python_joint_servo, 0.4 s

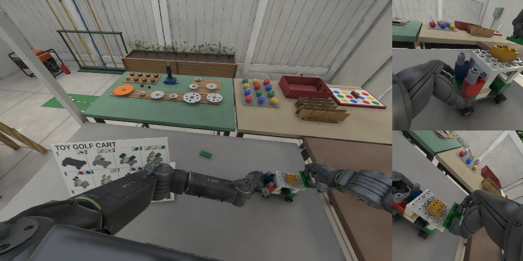R joints 29 91 -58 124 40 -40 57, 417 -369 911, 0 0 -100, 100 2 0, 7, tips 14 25 90, 15 51 92, 6 36 57, -8 34 51, -18 34 46. L joints 44 -3 -98 74 -14 -42 140, 419 -251 805, 1 -76 -64, -100 -2 0, 40, tips 13 -3 105, 13 -74 106, 6 -37 55, -8 -34 49, -18 -34 44. Torso joints 763. Base. Head 10 48. Camera 130 11 1432, 66 12 -75, 17 -98 0
right.servo_j([0.504, 1.593, -1.007, 2.172, 0.697, -0.693, 1.003])
right.gripper.move(0.007)
right.move_thumb(0.014, 0.025, 0.090)
right.move_index(0.015, 0.051, 0.092)
right.move_middle(0.006, 0.036, 0.057)
right.move_ring(-0.008, 0.034, 0.051)
right.move_little(-0.018, 0.034, 0.046)
left.servo_j([0.775, -0.050, -1.710, 1.298, -0.237, -0.728, 2.441])
left.gripper.move(0.040)
left.move_thumb(0.013, -0.003, 0.105)
left.move_index(0.013, -0.074, 0.106)
left.move_middle(0.006, -0.037, 0.055)
left.move_ring(-0.008, -0.034, 0.049)
left.move_little(-0.018, -0.034, 0.044)
torso.move(0.763)
base.move(0.000, 0.000, 0.000)
head.move(0.174, 0.839)

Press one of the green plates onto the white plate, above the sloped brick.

right.servo_j([0.486, 1.537, -1.020, 2.148, 0.629, -0.705, 1.037])
right.gripper.move(0.004)
right.move_index(0.015, 0.049, 0.091)
right.move_middle(0.005, 0.036, 0.058)
right.move_ring(-0.008, 0.035, 0.051)
left.gripper.move(0.025)
left.move_thumb(0.013, -0.016, 0.105)
left.move_index(0.013, -0.063, 0.105)
left.move_middle(0.006, -0.038, 0.053)
left.move_ring(-0.008, -0.035, 0.048)
left.move_little(-0.018, -0.035, 0.043)
